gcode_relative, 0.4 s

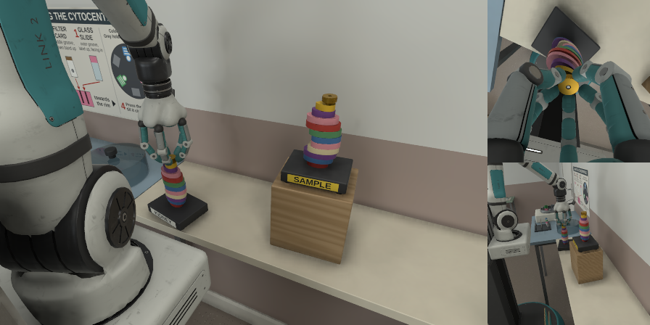R 390 146 181, 0 0 -100, -45 -89 0, 25, tips 0 -20 147, 20 -7 146, 13 17 147, -12 17 147, -20 -6 147. Camera -78 -296 523, 76 40 -51, 45 -89 -3

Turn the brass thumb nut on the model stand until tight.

G91 G1 X0.0 Y0.0 Z0.0 A0.0 B0.0 C0.0 S5.4
M100 (thumb) 0.0 7.9 -3.2
M100 (index) -7.7 2.6 -3.2
M100 (middle) -5.5 -7.4 -3.7
M100 (ring) 5.5 -6.9 -3.9
M100 (little) 9.8 2.9 -3.8
